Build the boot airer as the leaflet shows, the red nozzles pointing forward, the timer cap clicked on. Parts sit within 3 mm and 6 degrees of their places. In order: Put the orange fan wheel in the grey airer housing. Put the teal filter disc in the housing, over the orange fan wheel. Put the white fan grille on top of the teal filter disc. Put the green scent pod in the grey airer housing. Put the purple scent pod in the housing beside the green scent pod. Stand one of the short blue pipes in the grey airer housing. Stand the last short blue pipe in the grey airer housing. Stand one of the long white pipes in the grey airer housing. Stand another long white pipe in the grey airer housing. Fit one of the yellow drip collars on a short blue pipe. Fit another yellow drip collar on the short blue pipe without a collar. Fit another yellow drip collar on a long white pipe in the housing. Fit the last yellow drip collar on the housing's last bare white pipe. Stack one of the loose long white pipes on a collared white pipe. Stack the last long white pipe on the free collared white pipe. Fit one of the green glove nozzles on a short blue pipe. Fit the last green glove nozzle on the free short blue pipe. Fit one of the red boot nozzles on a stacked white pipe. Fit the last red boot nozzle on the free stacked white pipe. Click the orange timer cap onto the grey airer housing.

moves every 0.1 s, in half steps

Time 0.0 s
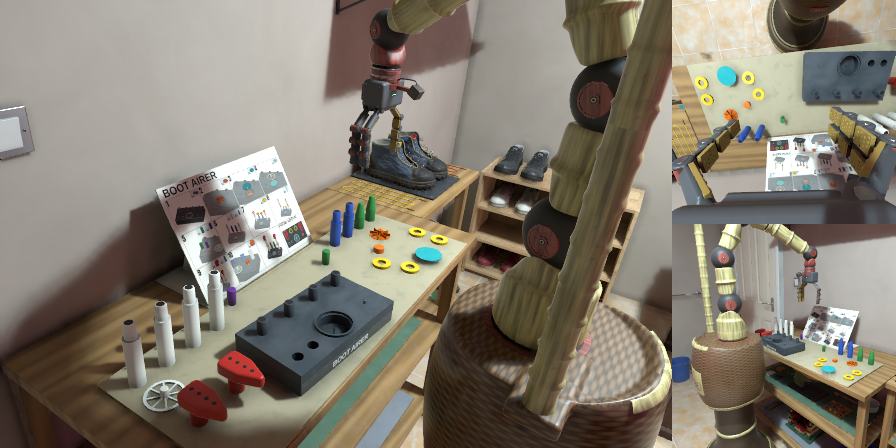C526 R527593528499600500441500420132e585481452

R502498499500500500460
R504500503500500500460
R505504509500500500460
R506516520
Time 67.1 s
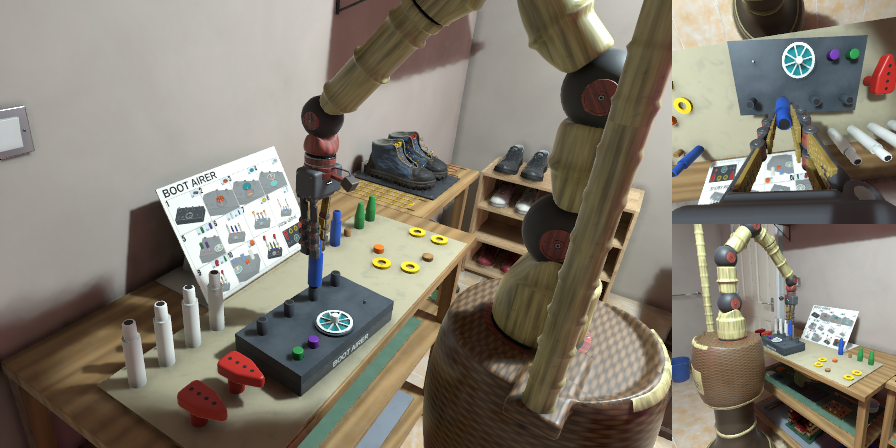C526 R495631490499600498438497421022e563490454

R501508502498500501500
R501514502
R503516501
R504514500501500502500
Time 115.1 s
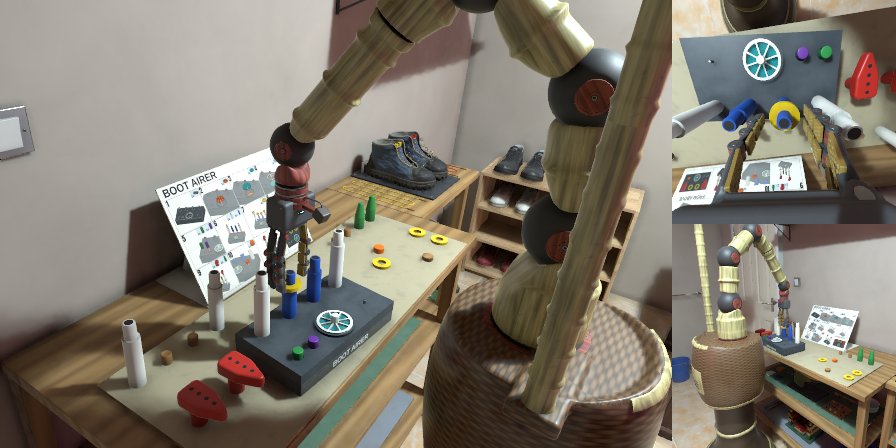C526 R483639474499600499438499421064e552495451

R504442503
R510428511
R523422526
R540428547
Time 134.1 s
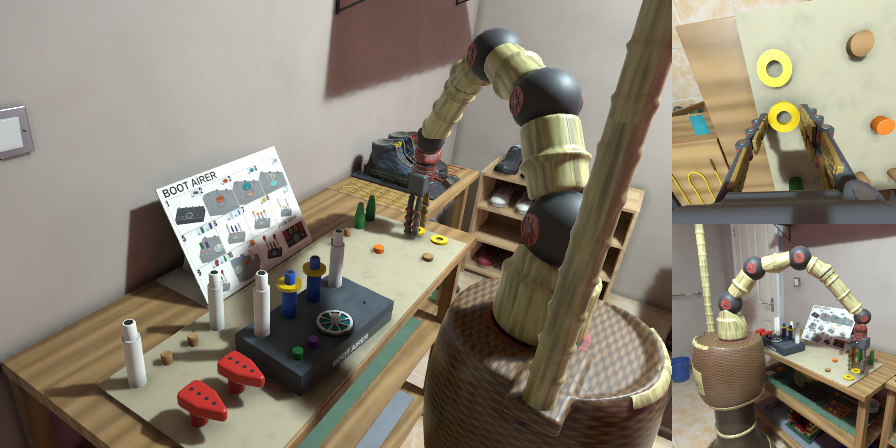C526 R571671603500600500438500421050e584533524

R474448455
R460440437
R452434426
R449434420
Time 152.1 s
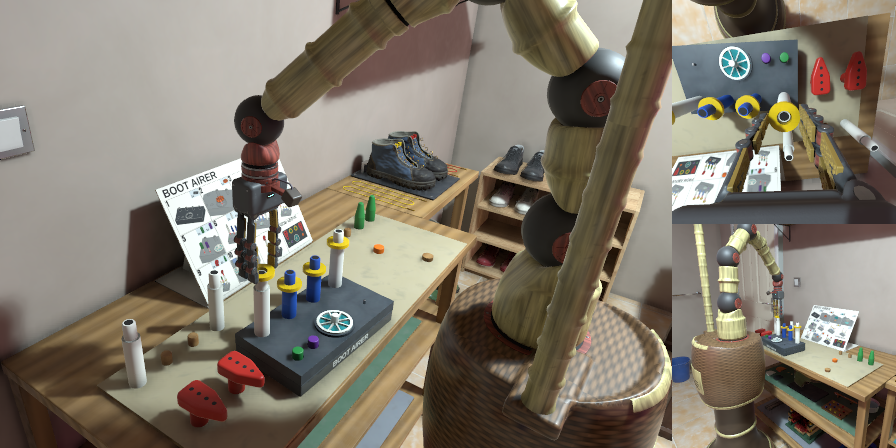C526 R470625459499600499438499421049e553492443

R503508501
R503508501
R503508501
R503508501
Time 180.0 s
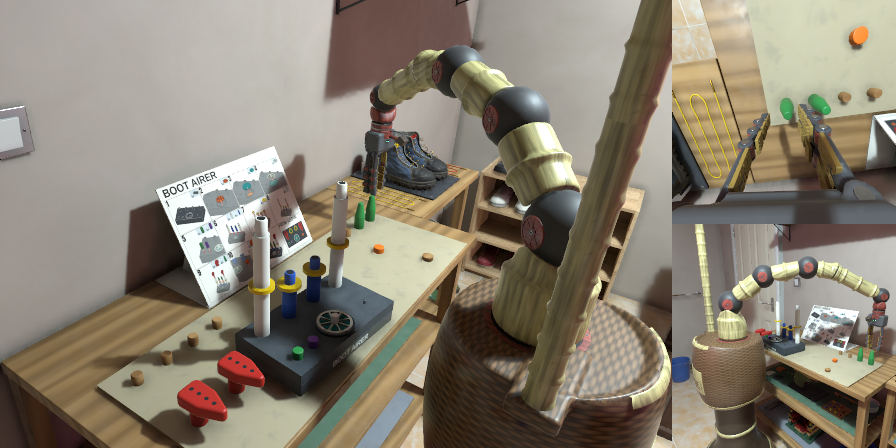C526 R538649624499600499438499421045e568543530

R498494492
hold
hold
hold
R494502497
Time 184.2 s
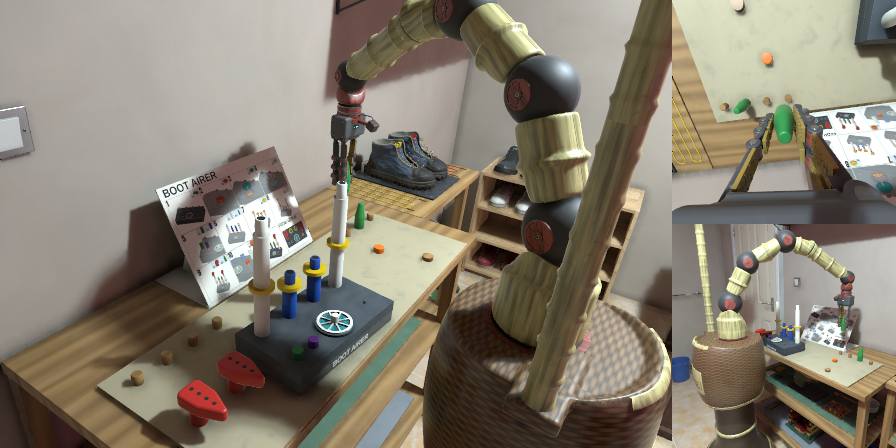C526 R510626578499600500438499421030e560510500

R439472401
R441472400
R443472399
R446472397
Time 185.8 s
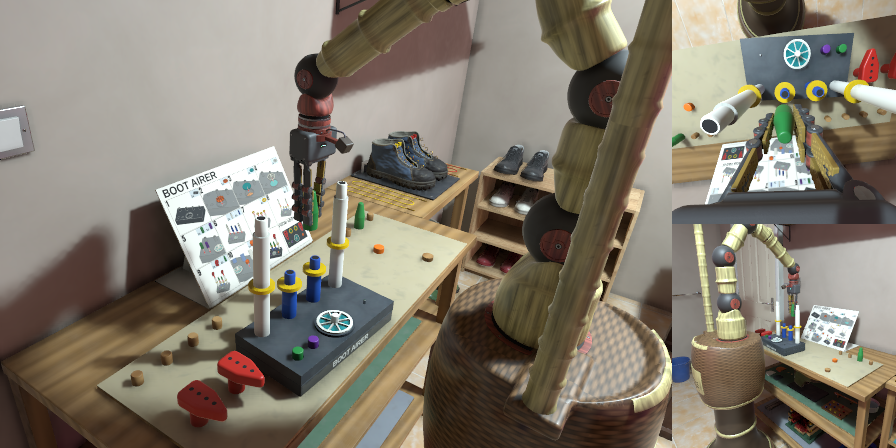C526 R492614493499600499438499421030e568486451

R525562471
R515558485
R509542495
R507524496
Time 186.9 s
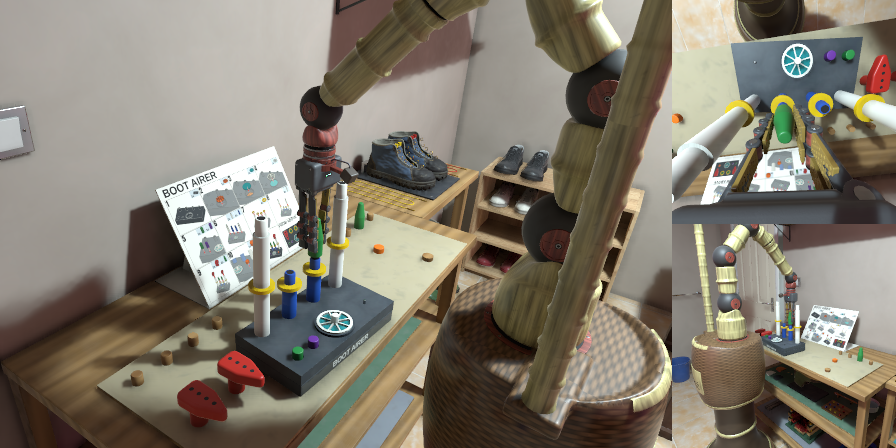C526 R495626490499600499438498421030e565489452

R505498504
hold
hold
hold
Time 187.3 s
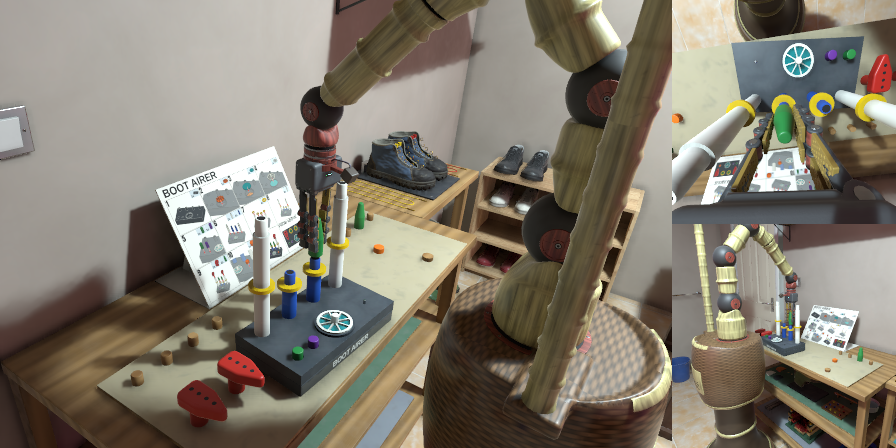C526 R495626491499600499438498421030e565489453

R504498500
R504502500
R504508500
R503510501
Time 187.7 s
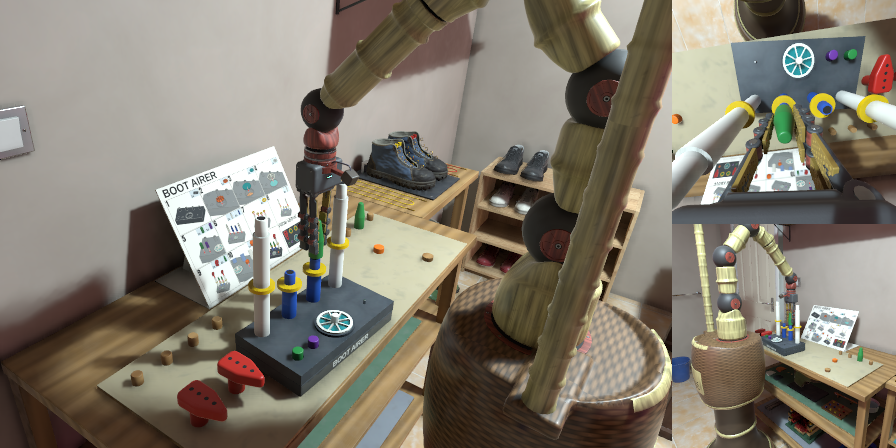C526 R495628490499600499438498421030e565490453

R502510499
R502508499
R504508500
R504508500
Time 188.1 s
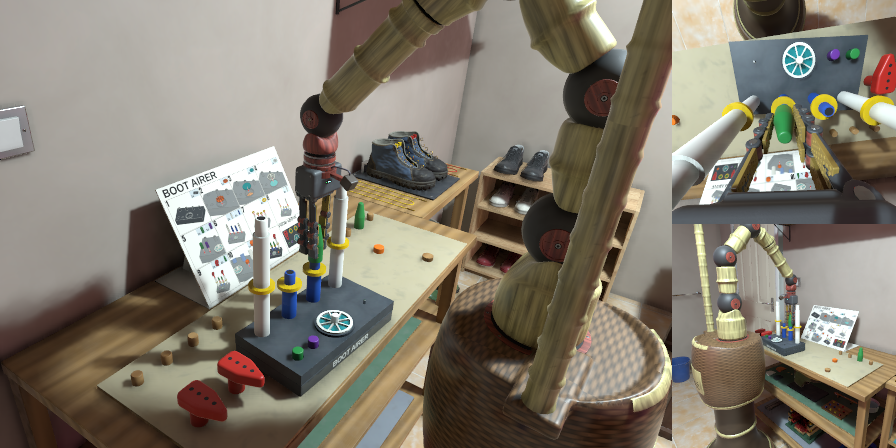C526 R495630490499600499438498421030e563490454

R503508501
R503508501
R503508501
R503508501
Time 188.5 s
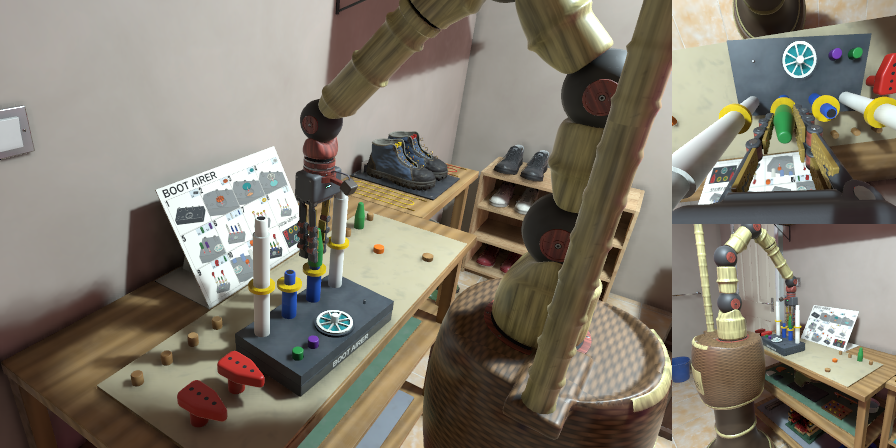C526 R495633490499600498438498421030e562491454

R503508501
R502508499
R502506499
hold
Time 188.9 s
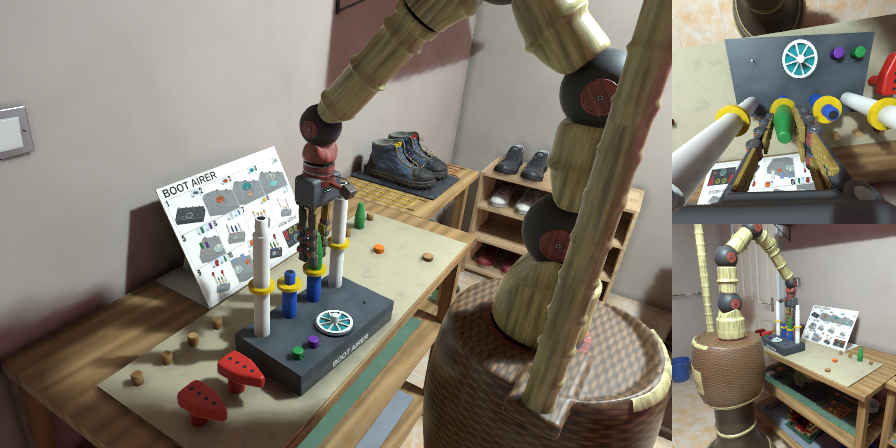C526 R495635490499600499438498421030e561492455

hold
R504498500498500501515
hold
hold
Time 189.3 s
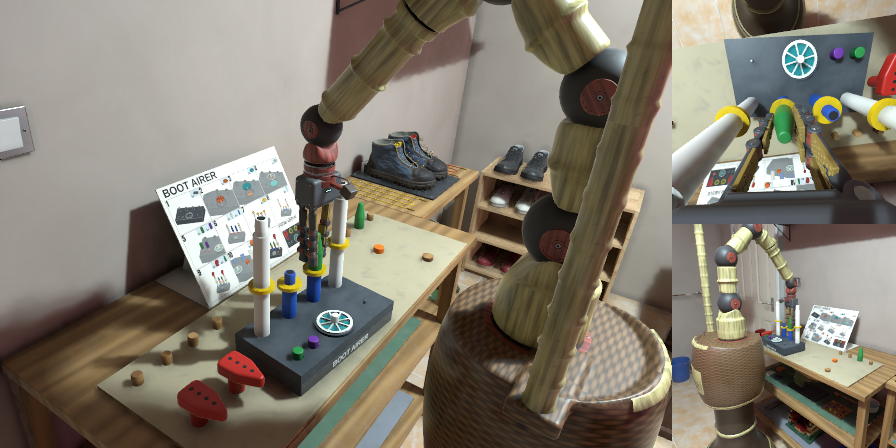C526 R495635490499600498438498421030e561492455

hold
hold
hold
hold
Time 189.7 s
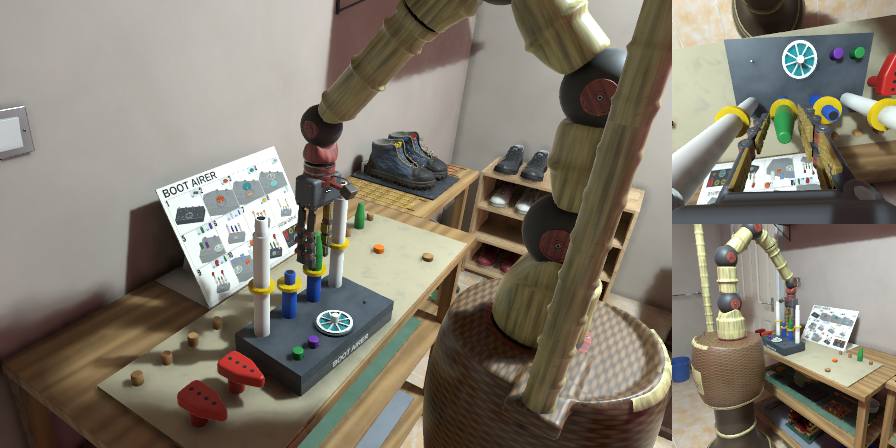C526 R495635490499600498438498421045e561492455

R503488501
R503474501
R503452501
R502432499
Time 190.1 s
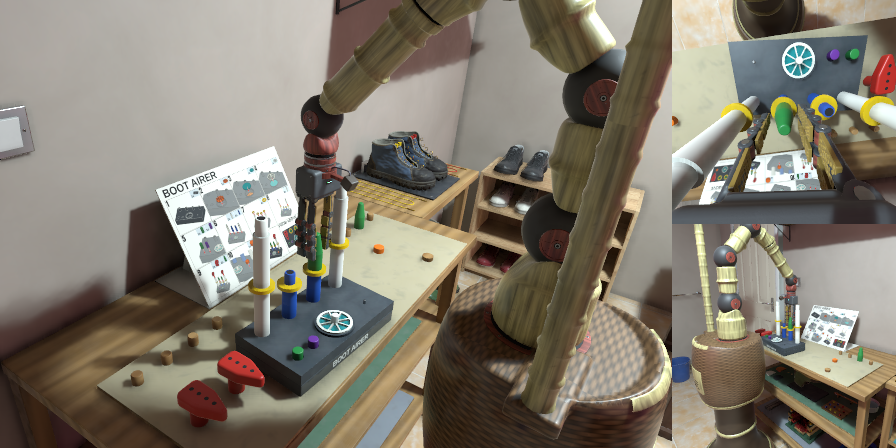C526 R495628490499600498438498421045e564490454

R500410500
R503394501
R497388508
R494394519
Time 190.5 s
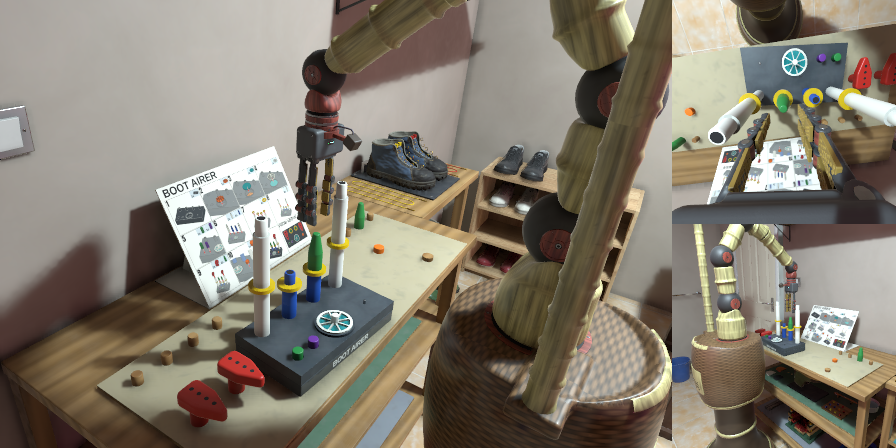C526 R495607491498600498438498421045e573485448

R490416537
R489440560
R490472584
R495498602
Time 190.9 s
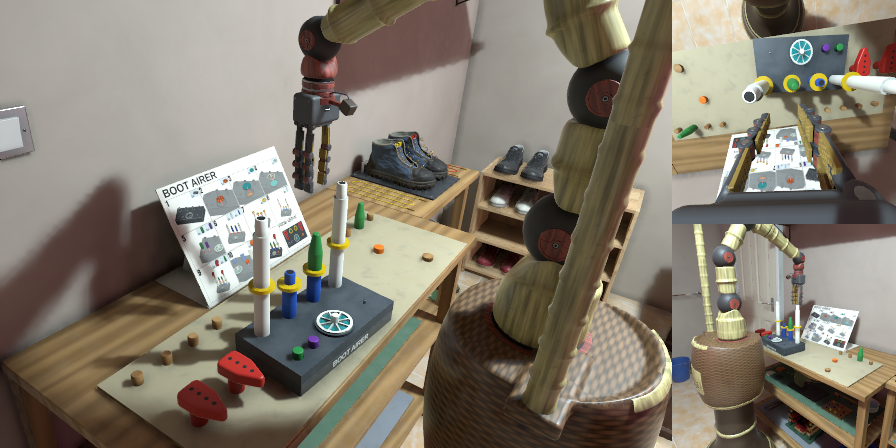C526 R492597502499600498438497421045e572484451

R504520611
R513532611502500499500
R522540606
R525546604
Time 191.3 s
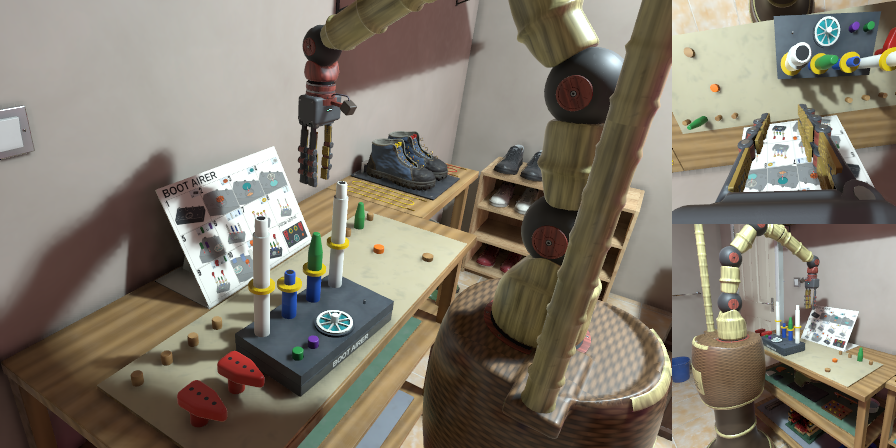C526 R494604527500600497438498421045e565489464

R529550602
R532554601
R534554600
R536556599
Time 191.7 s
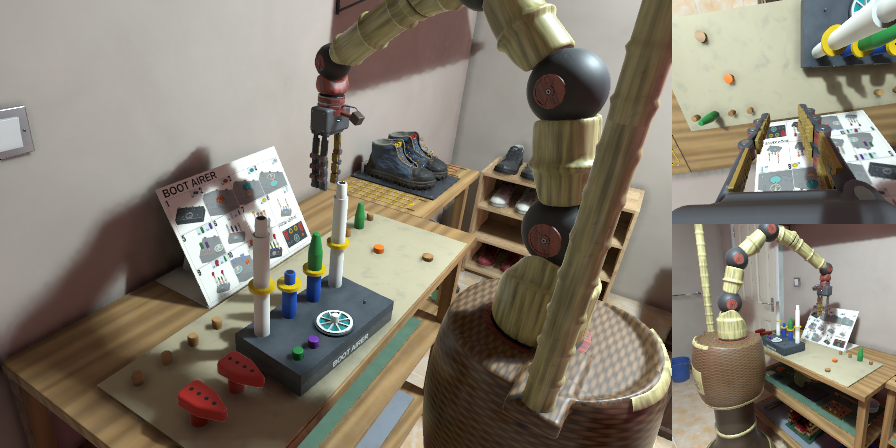C526 R499614546500600497438497421045e561496478

R539554597
R540556594
R540554594
R543554595
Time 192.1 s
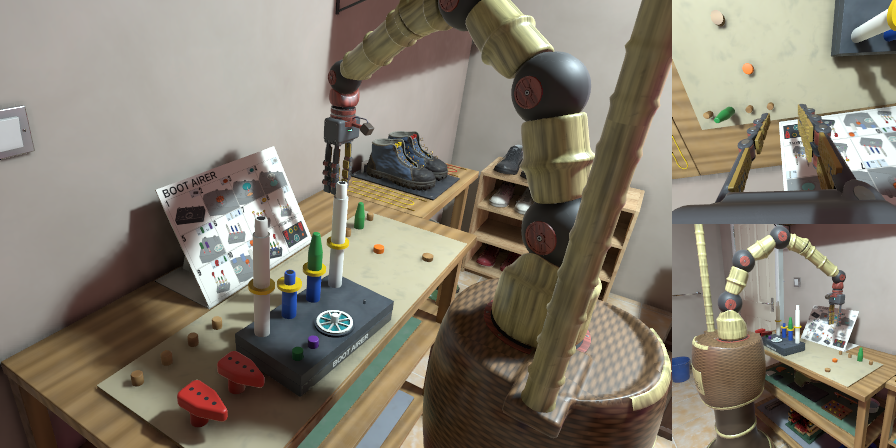C526 R508627569499600497438498421045e559505492

R545552594504500500500
R545552594
R545548594
R546546596
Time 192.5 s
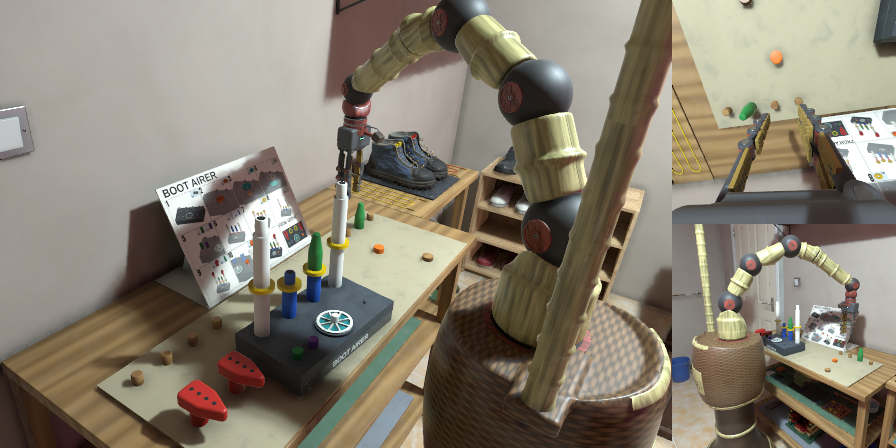C526 R517637589500600498438498421045e560517507

R543542590
R539540583
R532532569
R521528550
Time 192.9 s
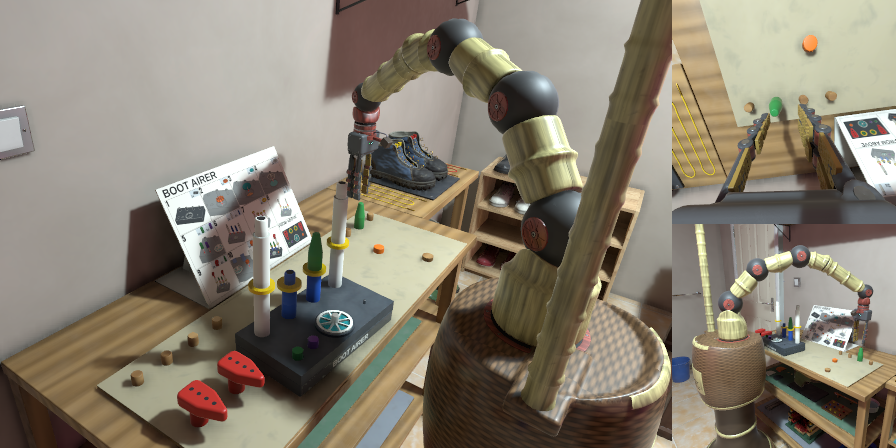C526 R525646606500600498438498421045e562529519

R513520529
R506512511
R503506501
hold
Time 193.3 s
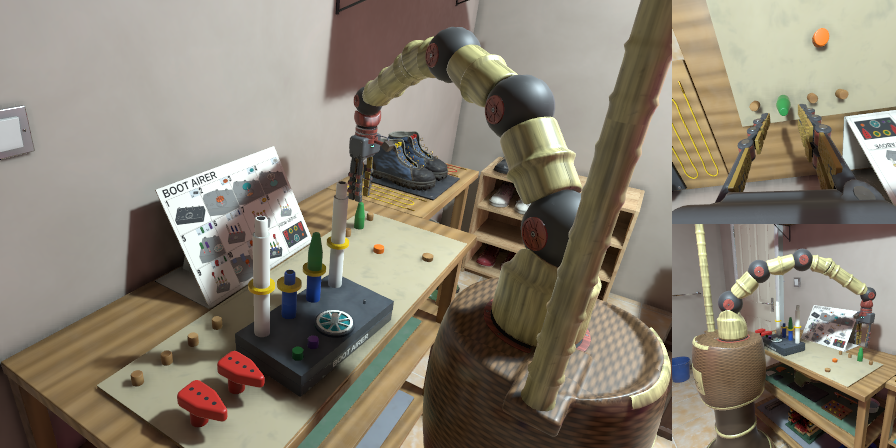C526 R526649609500600499438499421045e562533522

hold
hold
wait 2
R499496494
hold
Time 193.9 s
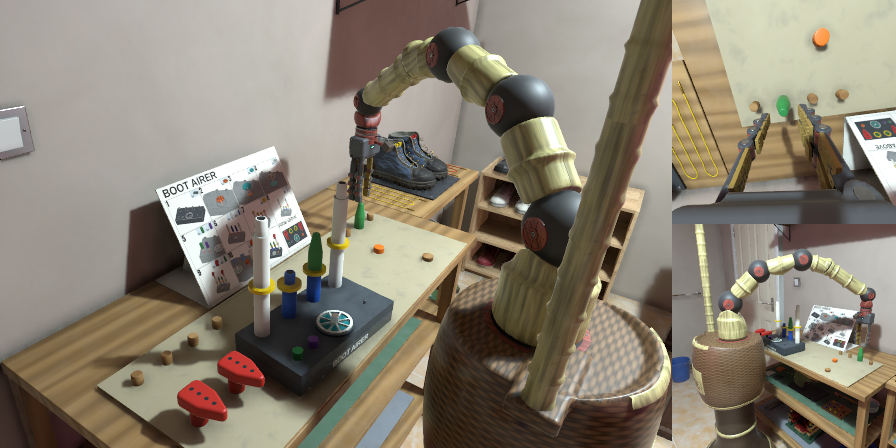C526 R526649609500600499438499421045e562534522

R499494494
hold
hold
hold
R502512499
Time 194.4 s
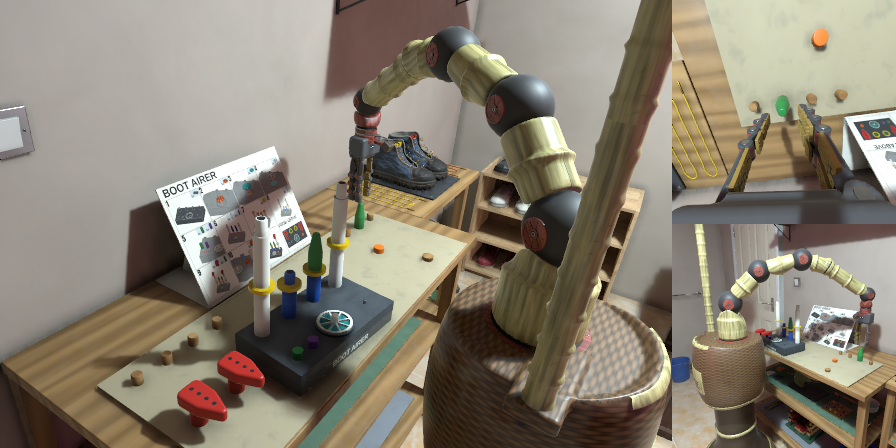C526 R526649609500600499438499421045e562533522

R504528498
R504554498
R504568498
R502572495
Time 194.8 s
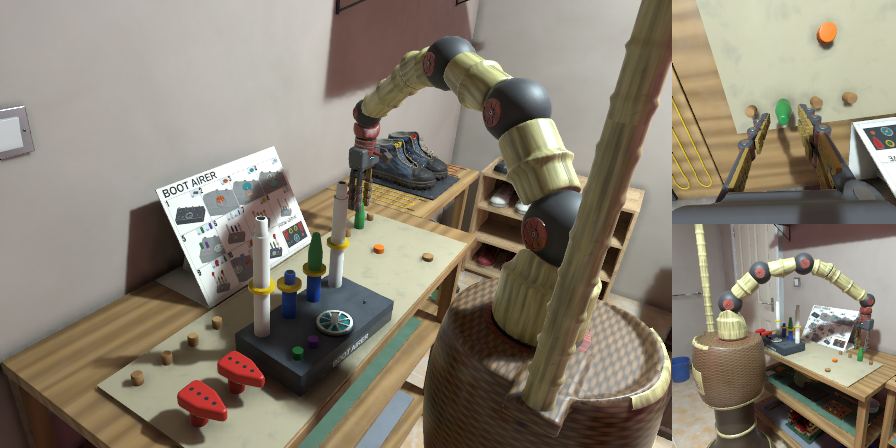C526 R526659609500600499438499421045e561539525

R501556497
R501534497
R502518495
hold
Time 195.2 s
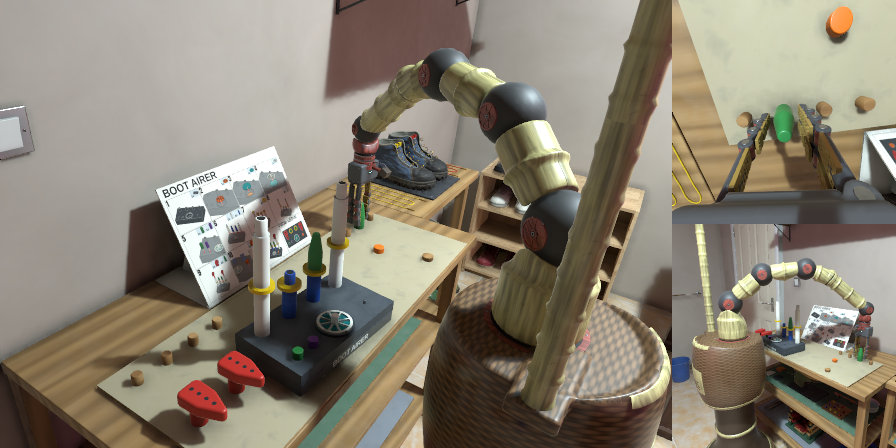C526 R526669609500600499438499421045e561544526

hold
hold
R500496500
hold
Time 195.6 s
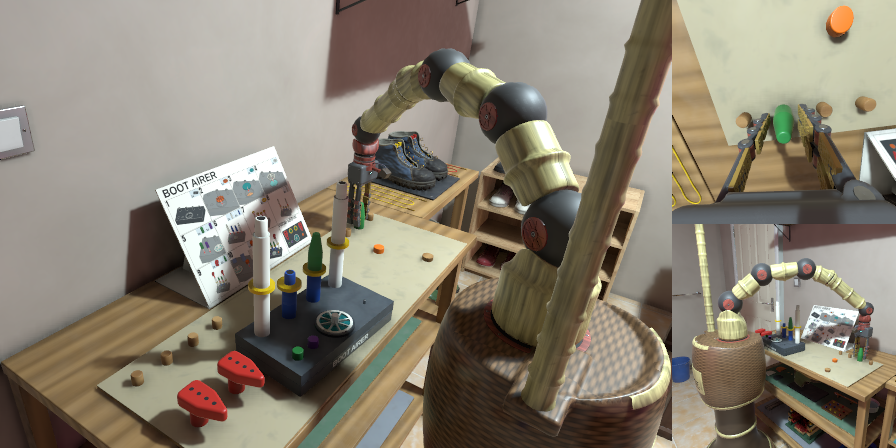C526 R526669609500600499438499421045e561545526

R501496497500500500472
hold
R501496497
hold
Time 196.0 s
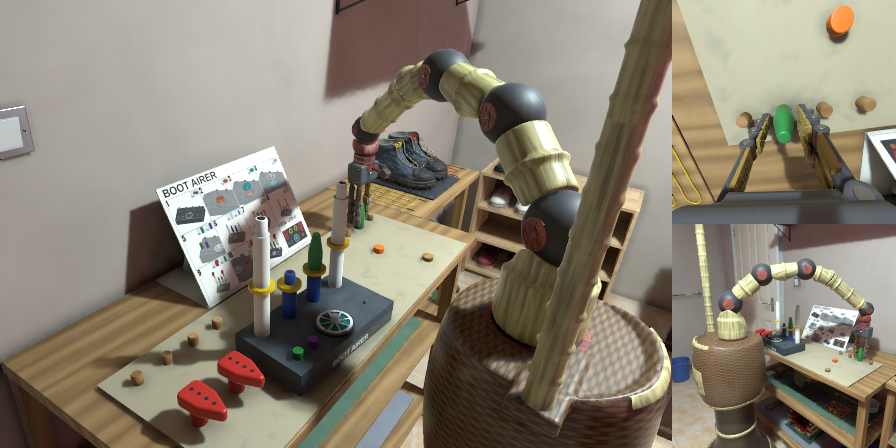C526 R526669609500600499438499421040e561545527

hold
hold
hold
hold
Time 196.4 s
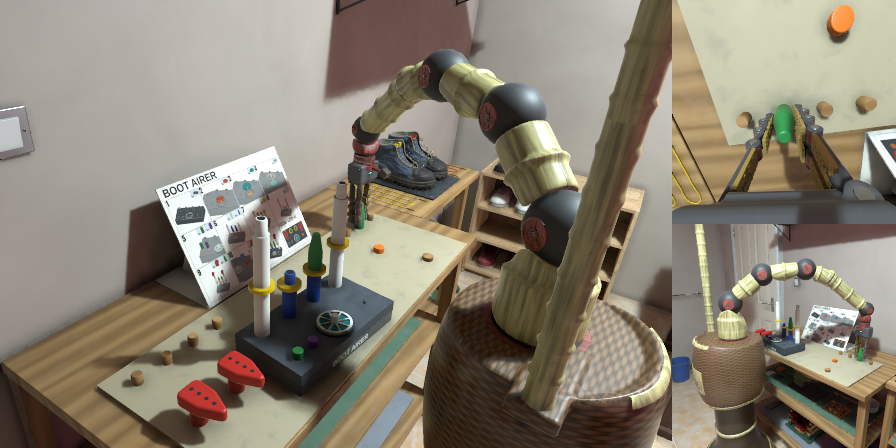C526 R526669609500600499438499421031e561545527

R503494496
R503482496
R501466497
R499444498
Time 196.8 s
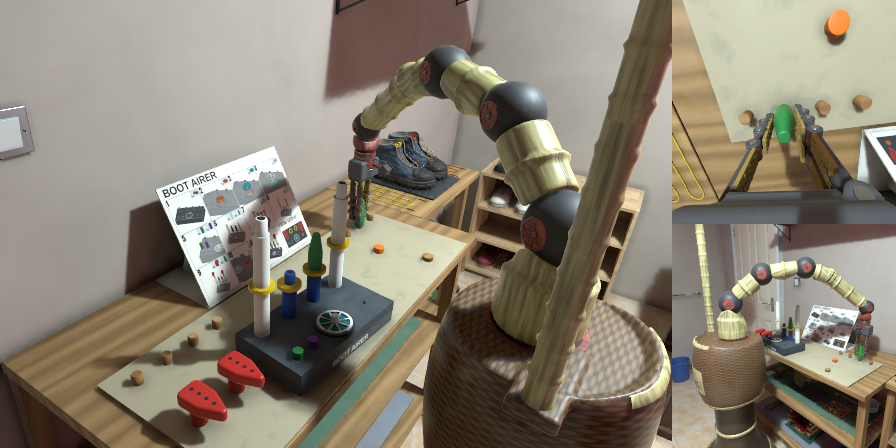C526 R526665609500600499438499421030e561543526

R496428493
R485420481
R473422465
R457432444
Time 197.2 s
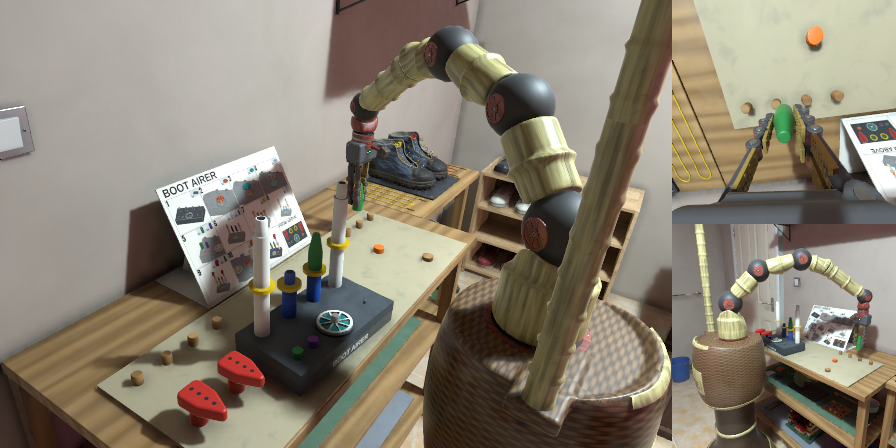C526 R523652606499600499438499421030e561533521

R445440425
R441450413
R442456411
R445462407
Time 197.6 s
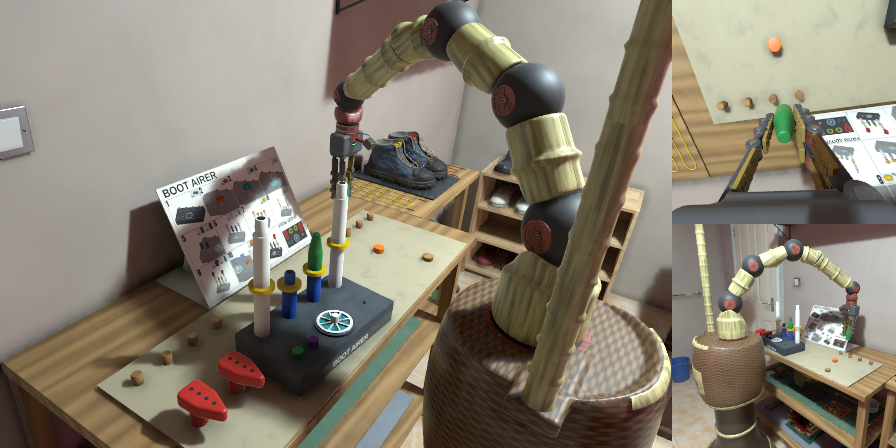C526 R510640587500600500438500421030e557521509

R445466404
R448468401
R450470400
R453472398
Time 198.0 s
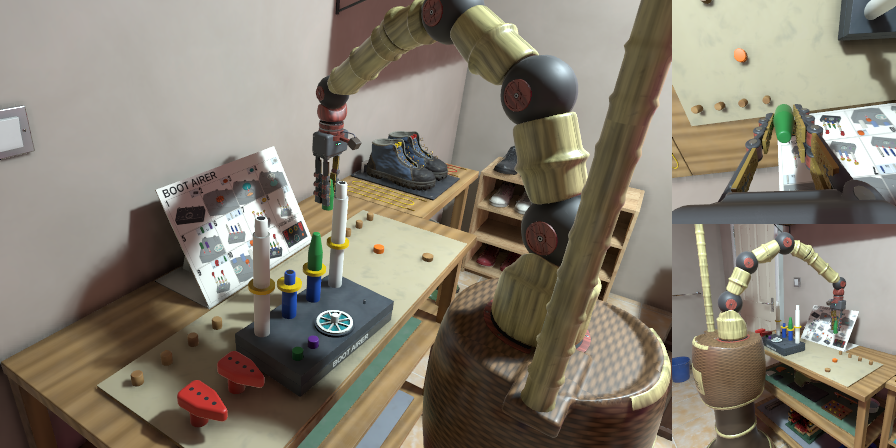C526 R499635567500600500438500421030e553512496

R455474397
R457474396
R461476396
R465476394
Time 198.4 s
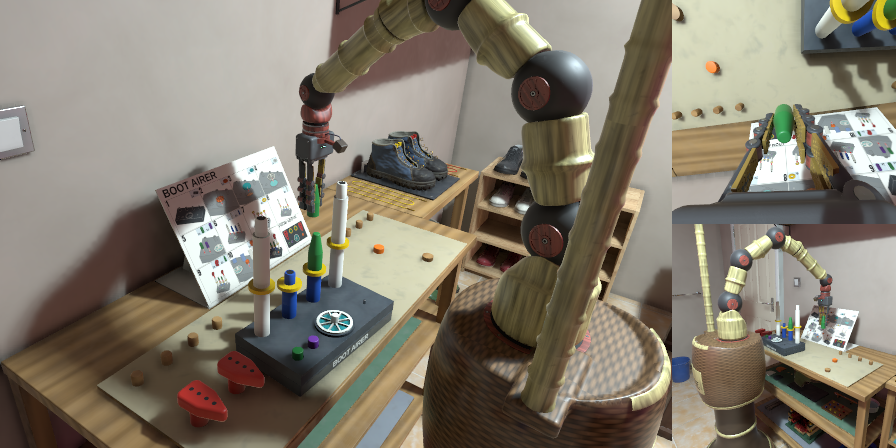C526 R491631548500600500438500421030e552504484

R467478393
R469478392
R473480392
R477480392
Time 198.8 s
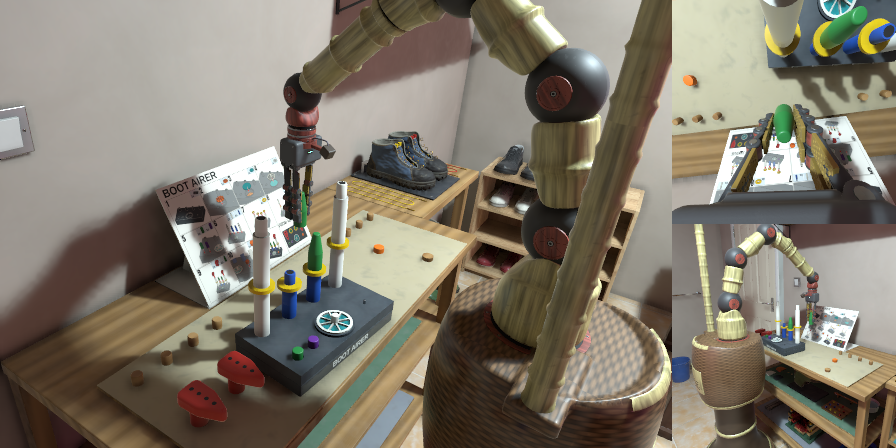C526 R483626522500600500438500421030e552498471

R481480390
R485482390
R490484390
R494486390
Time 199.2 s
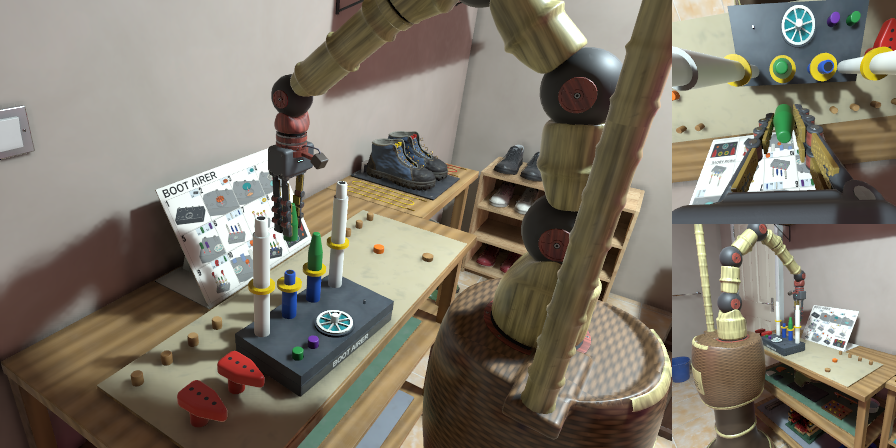C526 R480623499499600500438499421030e555494459

R502490391
R508494399
R513500412
R513506434
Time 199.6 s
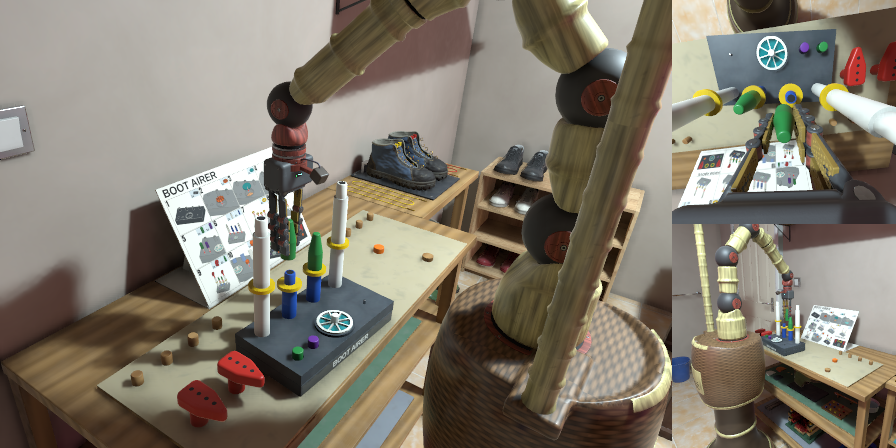C526 R481623480499600500438499421030e559490450

R513514455
R509514477
R507510492
hold
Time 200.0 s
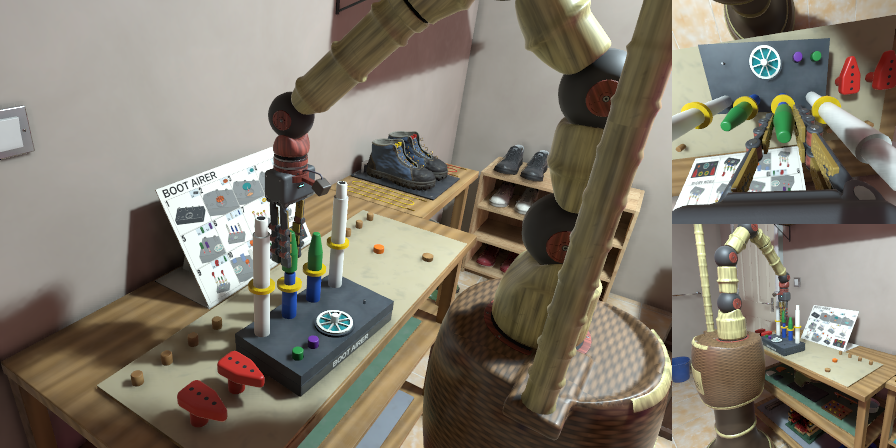C526 R482626474500600499438499421030e559490448

R504498500
hold
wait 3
R504496503
R505496504
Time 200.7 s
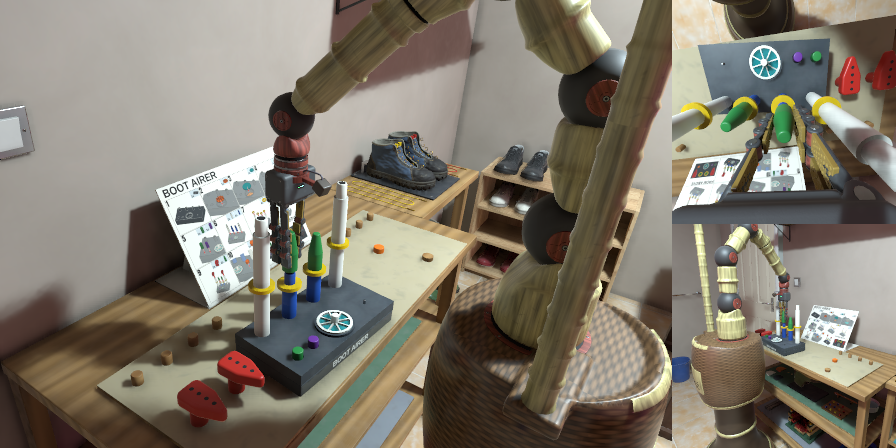C526 R483626474500600499438499421030e559490448

R505498504
hold
hold
hold
hold
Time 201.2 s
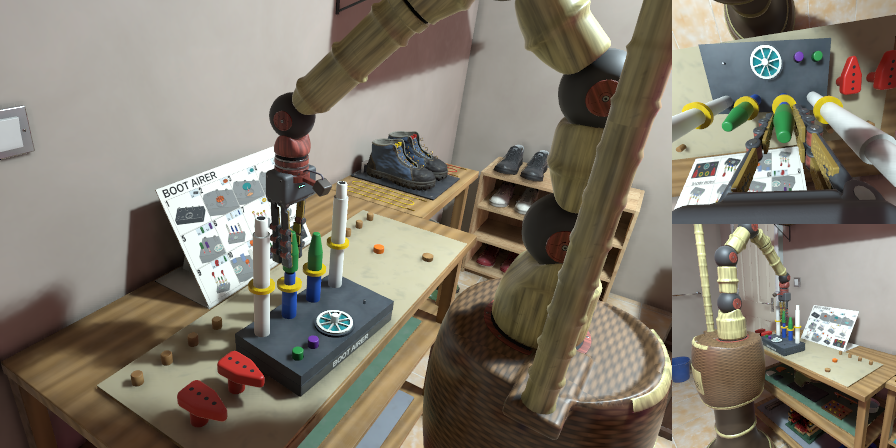C526 R483626475500600499438499421030e559490448

R502502499
R502506499
R503508501
R503508501
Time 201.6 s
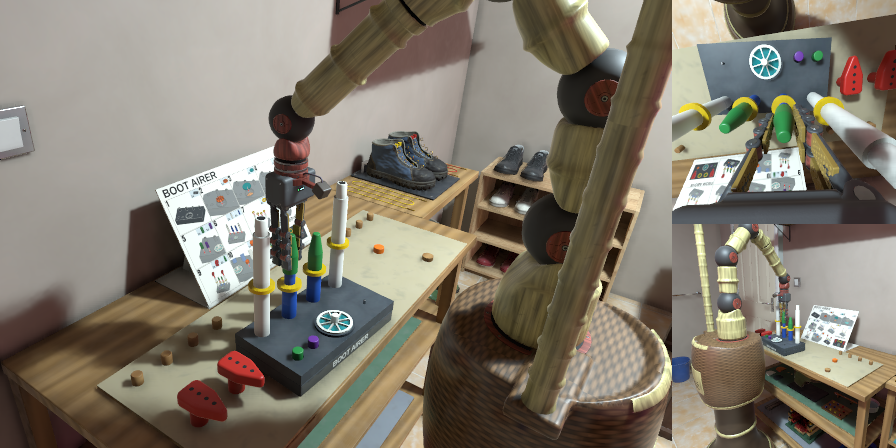C526 R483628474500600499438499421030e558491449

R503508501
R503508501
R503508501
R503508501
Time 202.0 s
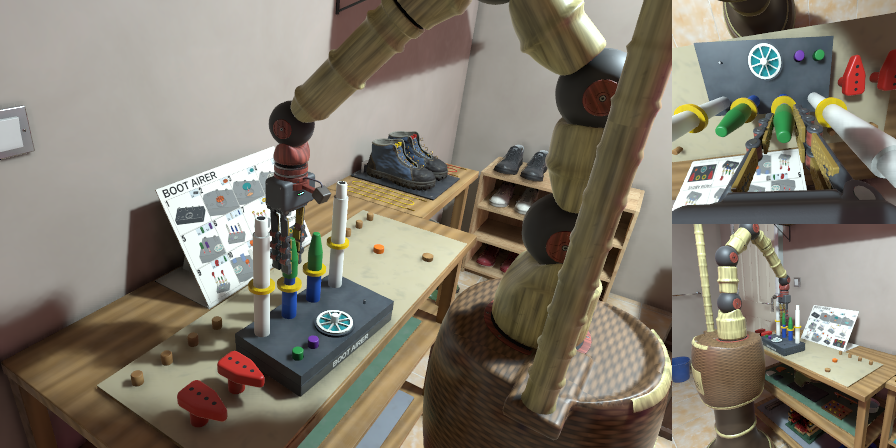C526 R483630475500600499438499421030e557492449

R503508501
R503510501
R503510501
R504508498
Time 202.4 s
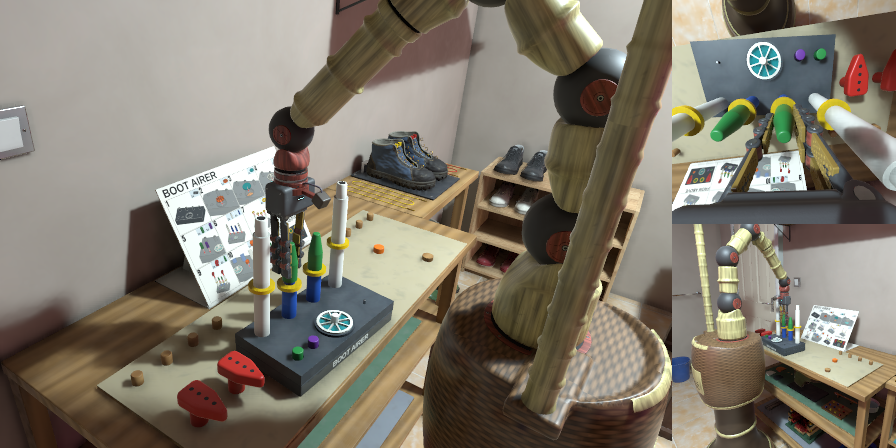C526 R482633475500600498438499421030e555493450

R504506498
R504504500
hold
R503498501
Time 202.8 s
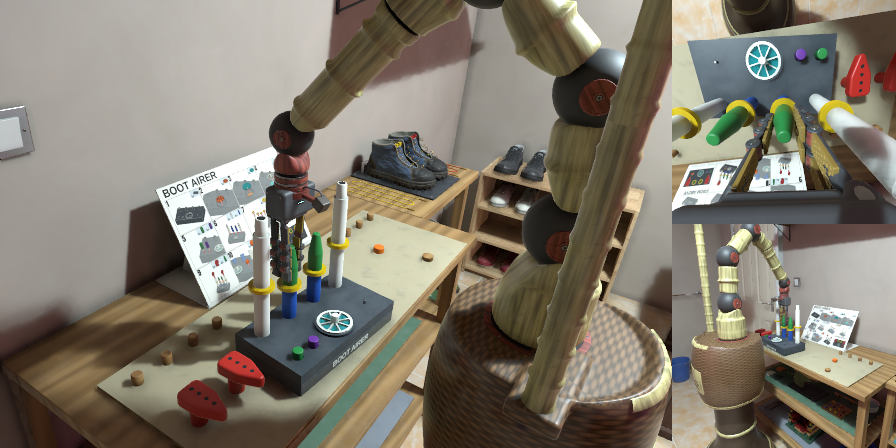C526 R483635475500600499438499421030e555493450

hold
hold
R502496499500500500533
hold
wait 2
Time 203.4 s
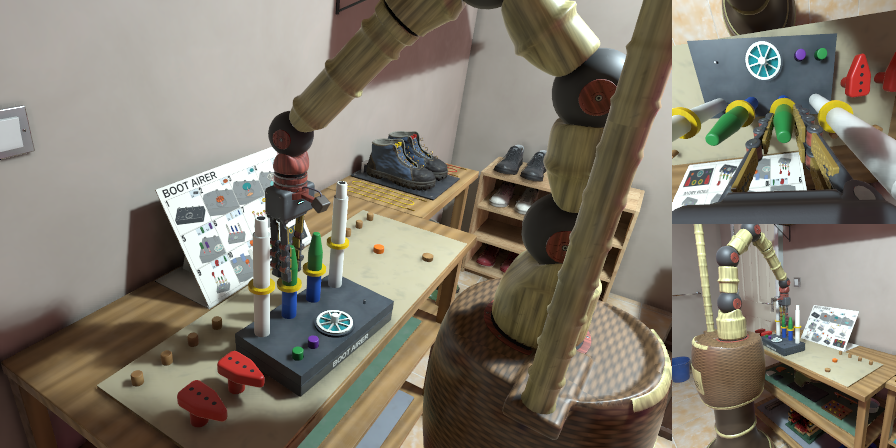C526 R482635474500600499438499421030e554494450

hold
hold
hold
hold
